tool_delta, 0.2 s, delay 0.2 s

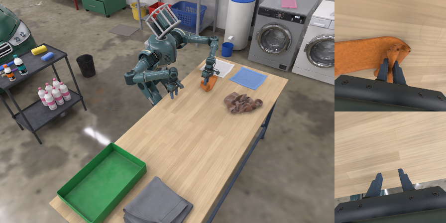R -1 1206 1418, 1 100 0, -59 0 -81, 42. L 273 1311 1685, -12 98 -13, -68 -17 -71, 13. Base. Camera 1350, -3 69 72, 100 4 0

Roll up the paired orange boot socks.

R500500500 L501506494476501497497 B500500500
